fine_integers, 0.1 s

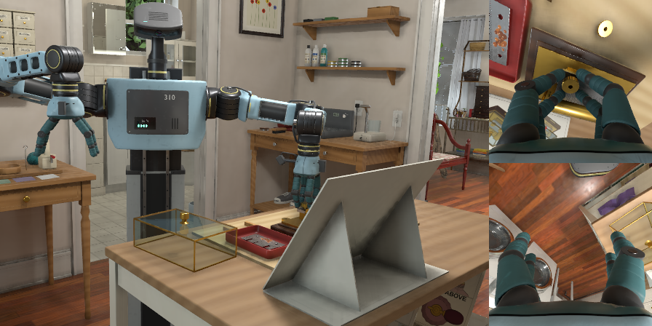R 447 -235 241, 0 0 -100, 7 100 0, 112, tips 19 -66 131, 19 66 131, -19 66 131, -19 -66 131. L 475 389 98, 0 0 -100, -80 60 0, 14, tips 19 15 131, 19 -15 131, -19 -16 131, -19 16 131. Base. Camera 1703 -63 435, -96 21 -18, 21 98 3
44696,-23492,24064,-1086,-31379,0,11170,1858,-6586,13115,1857,6571,13121,-1857,6571,13121,-1857,-6570,13121,47458,38877,9819,-14129,28042,10,1445,1880,1538,13132,1857,-1527,13087,-1857,-1567,13088,-1857,1571,13130,0,0,0

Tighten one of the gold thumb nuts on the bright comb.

44689,-23480,24070,-1086,-31381,-9,11170,1858,-6583,13116,1857,6567,13123,-1857,6567,13123,-1857,-6567,13123,47453,38876,9838,-14098,28057,5,521,1880,938,13132,1857,-1127,13087,-1857,-1067,13088,-1857,970,13130,-5,4,-1
